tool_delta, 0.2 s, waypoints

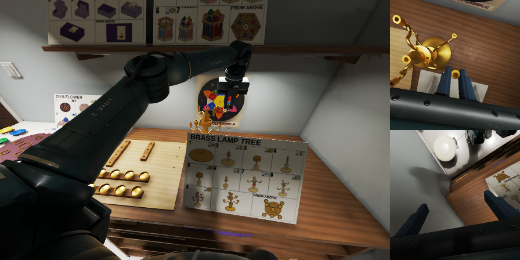R 498 139 32, 0 100 -1, -91 0 42, 110. L 146 240 527, 3 97 23, 99 0 -10, 15. Base. Head 25 35. Camera 555, 0 57 82, 100 0 0

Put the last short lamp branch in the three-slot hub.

R500501499 L501488511500500500485 B500500500 E499500
